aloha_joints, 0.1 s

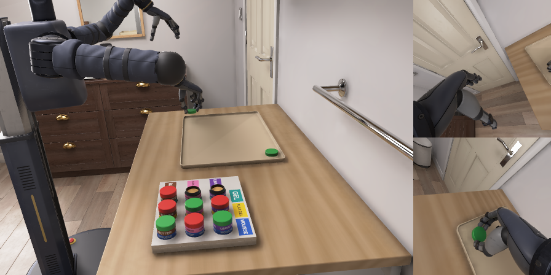R joints 82 27 -97 110 -136 69 -106, 517 -8 57, 0 0 -100, 95 32 0, 32, tips 15 23 124, 24 71 125, 6 70 125, -10 40 60, -21 39 55. L joints 91 61 -56 117 75 -98 50, 496 269 319, 0 0 -100, -100 0 0, 96, tips 15 12 123, 21 -106 124, 4 -106 125, -13 -107 122, -28 -104 102. Torso joints 681. Base. Camera 183 -1261 467, 28 88 -38, 95 -32 -6
[1.580, 1.065, -0.979, 2.040, 1.317, -1.717, 0.867, 1.00, 0.015, 0.012, 0.123, 0.021, -0.106, 0.124, 0.004, -0.106, 0.125, -0.013, -0.107, 0.122, -0.028, -0.104, 0.102, 1.434, 0.474, -1.695, 1.915, -2.372, 1.208, -1.846, 0.33, 0.015, 0.023, 0.124, 0.024, 0.071, 0.125, 0.006, 0.070, 0.125, -0.010, 0.040, 0.060, -0.021, 0.039, 0.055, 0.681, 0.000, 0.000, 0.000]

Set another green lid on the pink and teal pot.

[1.581, 1.063, -0.980, 2.040, 1.316, -1.718, 0.868, 1.00, 0.015, 0.012, 0.123, 0.021, -0.106, 0.124, 0.004, -0.106, 0.125, -0.013, -0.107, 0.122, -0.028, -0.104, 0.102, 1.473, 0.563, -1.667, 2.023, -2.344, 1.310, -1.764, 0.19, 0.015, 0.039, 0.121, 0.023, 0.063, 0.123, 0.006, 0.063, 0.123, -0.010, 0.041, 0.058, -0.021, 0.039, 0.053, 0.681, 0.000, 0.000, 0.000]
